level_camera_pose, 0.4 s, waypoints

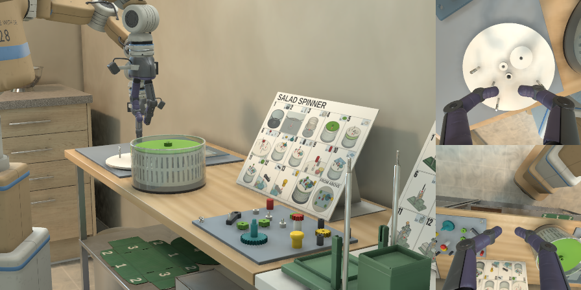R -182 249 1514, -1 100 0, -54 -1 84, 22, tips 0 -19 146, 0 19 146. L -261 419 2051, 0 100 0, 10 0 -99, 30, tips 0 23 130, 0 -23 130. Base. Camera 500, 0 21 98, 100 1 0
R454562628499600500446499584022t500500500i500500500 L435605763500600500510500401030t500500500i500500500 B500500500

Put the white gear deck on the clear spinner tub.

R455562628499600500446499584022t500499500 L435620763500600500510500401030t500500501i500500501
